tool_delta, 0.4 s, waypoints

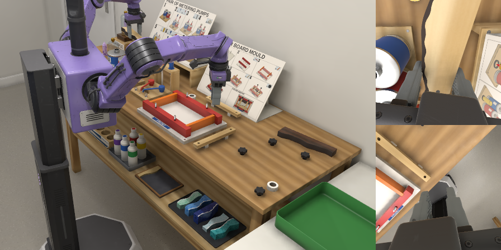R 128 696 1361, 0 100 0, 6 0 -100, 26. L -266 762 2235, 0 100 1, 88 -1 47, 46. Base. Camera 958, 2 51 86, 100 -4 0

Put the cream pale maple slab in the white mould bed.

R500502500500500500500 L358484474500499575490 B500500500
